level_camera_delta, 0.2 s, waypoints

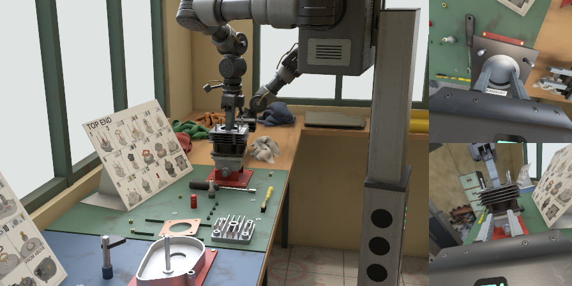R 80 489 1836, -23 0 -97, -97 0 23, 30. L 48 436 1698, -6 100 1, 24 0 97, 41. Base. Camera 1435, 0 28 96, 100 1 0

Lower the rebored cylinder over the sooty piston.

R502499500500500500500 L502493499500500500515 B500500500
